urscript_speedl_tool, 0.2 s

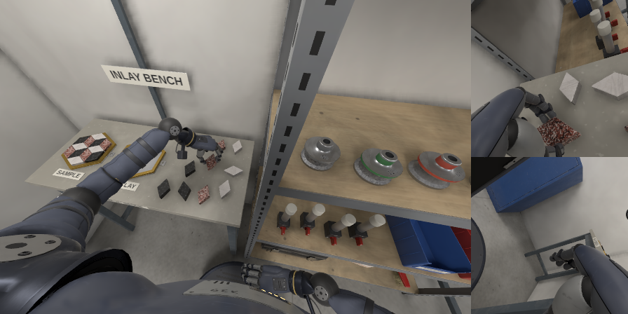R 87 733 48, -27 88 40, -96 -20 -19, 96, tips 15 -12 123, 21 106 124, 4 106 125, -13 107 122, -28 104 102. L -104 570 432, 2 100 0, -95 2 -31, 37, tips 15 -20 124, 23 -73 126, 6 -73 125, -10 -40 59, -21 -40 54. Base. Camera 1441, 0 79 62, 100 0 0

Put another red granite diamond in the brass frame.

speedl(in_tool([0.000, 0.000, 0.000, 0.00, 0.00, 0.00]), a=5) # right
rq_move(0) # right
set_thumb([0.000, 0.000, 0.000]) # right
set_index([0.000, 0.000, 0.000]) # right
set_middle([0.000, 0.000, 0.000]) # right
set_ring([0.000, 0.000, 0.000]) # right
set_little([0.000, 0.000, 0.000]) # right
speedl(in_tool([-0.097, 0.150, -0.064, 0.00, -0.01, -0.39]), a=5) # left
rq_move(195) # left
set_thumb([0.000, 0.000, 0.000]) # left
set_index([0.000, 0.000, 0.000]) # left
set_middle([0.000, 0.000, 0.000]) # left
set_ring([0.000, 0.000, 0.000]) # left
set_little([-0.002, -0.005, -0.006]) # left
set_base([0.000, 0.000, 0.00])
